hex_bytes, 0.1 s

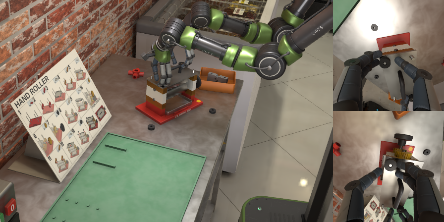R 115 849 1697, 0 100 0, 85 0 -52, 29, tips 0 -22 145, 12 26 148, -12 22 147. L 35 848 1538, 0 100 0, -48 0 88, 30, tips 0 22 145, 12 -22 146, -12 -27 148. Base. Camera 1859, 4 54 84, 100 -7 0

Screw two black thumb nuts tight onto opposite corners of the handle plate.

86B834809800800800CB48008008008007F87F480081780779B7C480D800800800CC88008008008007E480380080D7FC807801801
